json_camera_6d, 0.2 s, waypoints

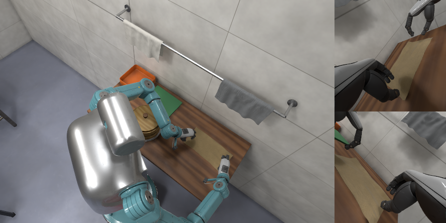R 324 300 1363, 14 4 99, 36 -93 -2, 30, tips 15 24 125, 21 69 125, 4 69 125. L 130 167 1426, 10 44 89, -93 37 -7, 30, tips 15 -25 124, 21 -69 125, 4 -69 125. Base. Camera 1372, 6 -50 -87
{"right": {"position": [0.324, 0.300, 1.363], "rotation": [-0.923, -0.359, 0.142, 0.360, -0.933, -0.015], "gripper": 0.030, "thumb": [0.015, 0.024, 0.125], "index": [0.021, 0.069, 0.125], "middle": [0.004, 0.069, 0.125]}, "left": {"position": [0.130, 0.167, 1.426], "rotation": [0.362, 0.819, -0.444, -0.926, 0.369, -0.075], "gripper": 0.030, "thumb": [0.015, -0.025, 0.124], "index": [0.021, -0.069, 0.125], "middle": [0.004, -0.069, 0.125]}, "base": [0.000, 0.000, 0.000]}

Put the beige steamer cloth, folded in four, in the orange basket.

{"right": {"position": [0.320, 0.296, 1.362], "rotation": [-0.905, -0.392, 0.164, 0.399, -0.917, 0.006], "gripper": 0.030, "thumb": [0.015, 0.024, 0.124], "index": [0.021, 0.069, 0.125], "middle": [0.004, 0.069, 0.125]}, "left": {"position": [0.134, 0.160, 1.427], "rotation": [0.313, 0.835, -0.453, -0.945, 0.323, -0.058], "gripper": 0.031, "thumb": [0.015, -0.024, 0.124], "index": [0.021, -0.069, 0.125], "middle": [0.004, -0.070, 0.125]}, "base": [0.000, 0.000, 0.000]}
